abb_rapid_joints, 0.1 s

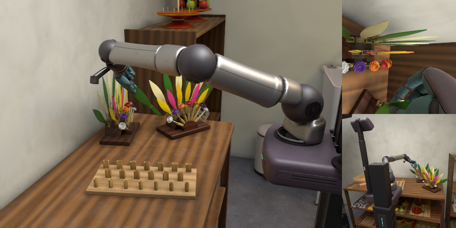R joints -29 67 -73 57 16 68 16, 659 -140 250, -46 -43 -78, 72 -69 -4, 0, tips 18 41 123, 21 55 124, 2 50 119, -10 40 67, -22 39 60. Torso joints 684. Base. Camera 155 998 619, 28 -89 -35, -96 -29 -1
MoveAbsJ [-29.3,67.3,-72.6,56.9,15.7,67.5,16.1], vmax, fine, tool0;
g_MoveTo 0.0;
Set_thumb [17.7,41.5,122.9];
Set_index [21.5,54.8,123.5];
Set_middle [2.3,49.8,119.1];
Set_ring [-9.8,40.1,66.6];
Set_little [-21.6,39.3,60.1];
Set_torso [684.1];
Set_base [0.0,0.0,0.0];

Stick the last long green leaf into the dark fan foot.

MoveAbsJ [-20.8,71.9,-69.5,44.7,13.7,68.3,8.7], vmax, fine, tool0;
Set_thumb [17.3,60.8,114.2];
Set_index [20.1,44.4,119.0];
Set_middle [4.7,42.5,114.6];
Set_ring [-9.9,40.1,66.8];
Set_little [-21.4,39.3,60.2];
